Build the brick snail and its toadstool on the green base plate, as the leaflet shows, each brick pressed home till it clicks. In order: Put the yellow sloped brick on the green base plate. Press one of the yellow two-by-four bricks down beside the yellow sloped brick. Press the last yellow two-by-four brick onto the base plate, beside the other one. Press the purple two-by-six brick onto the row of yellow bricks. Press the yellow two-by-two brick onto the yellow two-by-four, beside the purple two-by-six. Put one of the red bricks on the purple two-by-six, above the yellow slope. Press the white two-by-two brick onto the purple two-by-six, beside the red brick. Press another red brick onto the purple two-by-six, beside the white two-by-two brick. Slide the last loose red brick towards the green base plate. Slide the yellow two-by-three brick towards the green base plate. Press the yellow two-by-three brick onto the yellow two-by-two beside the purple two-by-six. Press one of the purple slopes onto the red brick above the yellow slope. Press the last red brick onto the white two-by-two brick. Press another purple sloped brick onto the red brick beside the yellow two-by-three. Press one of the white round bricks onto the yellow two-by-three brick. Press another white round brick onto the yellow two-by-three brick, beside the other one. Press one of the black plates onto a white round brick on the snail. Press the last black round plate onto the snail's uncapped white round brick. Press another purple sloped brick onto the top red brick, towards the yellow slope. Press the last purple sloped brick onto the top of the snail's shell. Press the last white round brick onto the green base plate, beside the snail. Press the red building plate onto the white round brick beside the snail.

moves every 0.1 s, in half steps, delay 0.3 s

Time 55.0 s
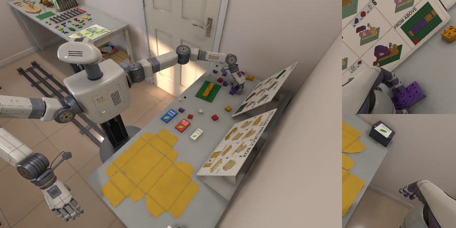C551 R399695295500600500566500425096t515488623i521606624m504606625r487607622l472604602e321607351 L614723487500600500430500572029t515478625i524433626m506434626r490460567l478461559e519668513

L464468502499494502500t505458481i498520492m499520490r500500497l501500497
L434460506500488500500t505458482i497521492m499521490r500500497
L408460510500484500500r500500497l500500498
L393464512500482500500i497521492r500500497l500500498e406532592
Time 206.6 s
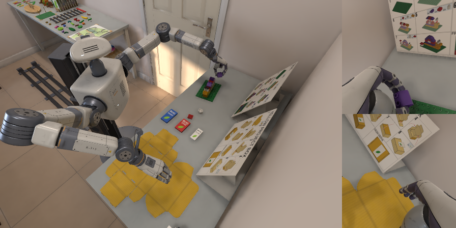C551 R484695326500600500597500477096t515488623i521606624m504606625r487607622l472604602e388607327 L580694495502599488400501491026t515474624i524434625m507433625r491459557l479460552e486646547

L462508479498552499500m498515494r500499499l500499499e486514519
L469514485498544499500
L480524490500532500500
L487530494500520500500
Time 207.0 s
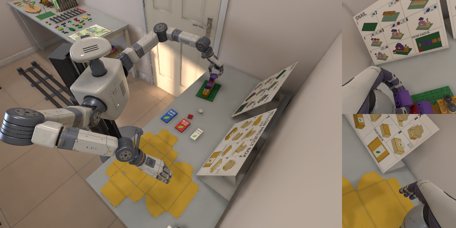C551 R483695326500600500597500477096t515488623i521606624m504606625r487607622l472604602e388606327 L571694490496599488405500532026t515474624i524434625m507433625r490458557l478459552e483650553

L493524496
L496514499499502502500
L500506500
hold
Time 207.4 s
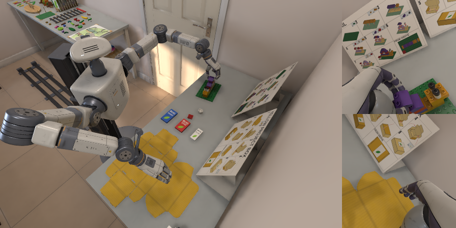C551 R484695326500600500597500477096t515488623i521606624m504606625r487607622l472604602e388607327 L568699489494599488412501547026t515474624i524434625m506433625r490458556l478458551e482653554

hold
hold
L503506503500498500500
L505512505500496500500
L503514505498496499500
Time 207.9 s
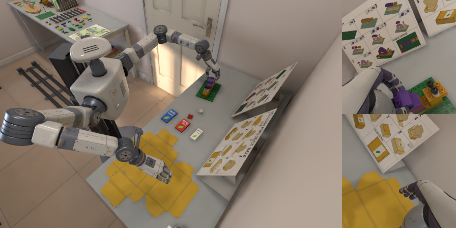C551 R484695326500600500597500477096t515488623i521606624m504606625r487607622l472604602e388606327 L568700489494599488412500547026t515474624i524434625m506433625r490458556l478458551e482653554

L501512502
L501506502500498500500
hold
L500502500
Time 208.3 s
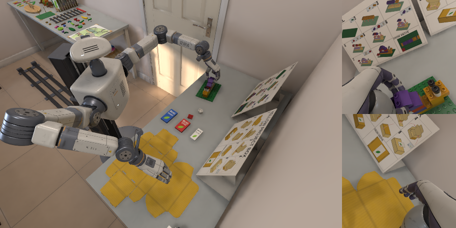C551 R484695326500600500597500477096t515488623i521606624m504606625r487607622l472604602e388606327 L568702490494599487411501545026t515474624i524434625m506433625r490458556l478458551e482654554

L498502499
L498502501
hold
L499504502
L500510500
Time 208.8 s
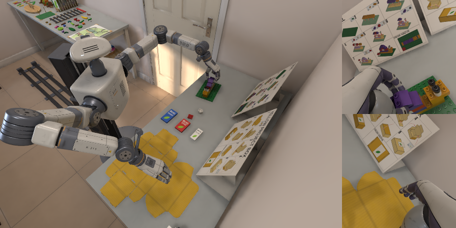C551 R484695326500600500597500477096t515488623i521606624m504606625r487607622l472604602e388606327 L568702490494599488411500545026t515474624i524434625m506433625r490458556l478458551e482654555

L498524501501500502500
L496538501503502505500
L495538503
hold
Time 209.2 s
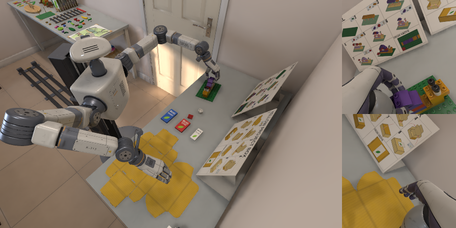C551 R483695326500600500597500477096t515488623i521606624m504606625r487607622l472604602e388606327 L568703490495599487411501545026t515474624i524434625m506433625r490458556l478458551e482655555

hold
hold
L500516500501500502500t503476492i498513496m500511496r500499500
L502504501500500500500t501492498i499504499m500504499
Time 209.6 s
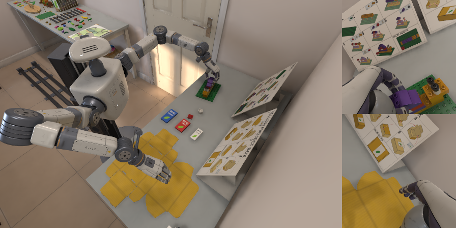C551 R483695326500600500597500477096t515488623i521606624m504606625r487607622l472604602e388606327 L568704490494599488411500545025t515474624i524434625m506433624r490458556l478458551e482655555

L502500499t500501500i500499500m500499500r500501500
L501498498t500503500i500497500m500497500r500501500
L498480491500502500500t500504500i500495500m500495500e501486496
L493460479500506500500t500509500i500490500m500489500r500501504l500502504e502478492
L480456451502516499500i500492500m500493500r500501503l500501503e511474482
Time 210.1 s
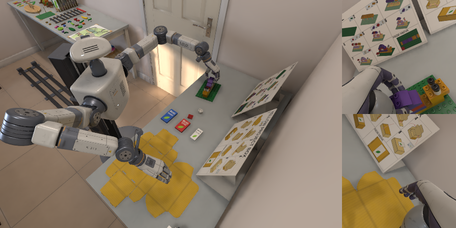C551 R484695326500600500597500477096t515488623i521606624m504606625r487607622l472604602e388607327 L568703490494599488411500545030t515477624i524432625m506431625r490458556l478458551e482655555

L470466423505528497500t500504500r500501507l501502506
L462484404507534496500l500500503
L460504399507536496500m500500501l500500503
L460518399505536495500r500500502l500500502
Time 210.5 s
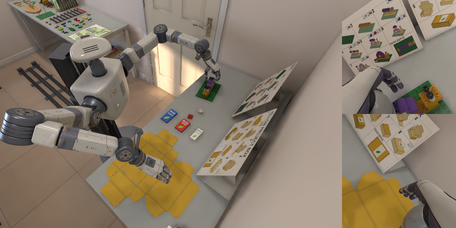C551 R483695326500600500597500477096t515488623i521606624m504606625r487607622l472604602e388607327 L564696481494599490416500555047t515485624i524423625m506423625r490459560l478460555e484651552

L460524399504536495500r500500502e530498461
L460532404504534495500e531498457
L462538406504534495500l501500501e531504455
L463548415504532495500e531512455
